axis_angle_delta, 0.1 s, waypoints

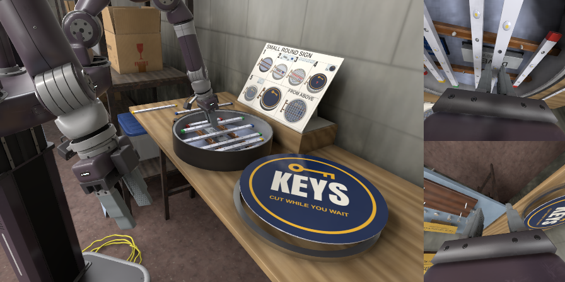R 457 -254 203, 38 1 -93, -1 100 1, 50. L 415 432 77, 22 22 -95, -71 71 0, 17. Base. Camera 676 -569 530, -23 86 -46, 96 26 2

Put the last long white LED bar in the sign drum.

right position: 0.1 -0.1 -0.1; rotation: 0.20 0.77 -0.61 0.3
left position: -0.1 -0.2 -1.5; rotation: -0.39 -0.63 0.67 0.7; gripper: 0.0
base: 0.0 0.0 0.0
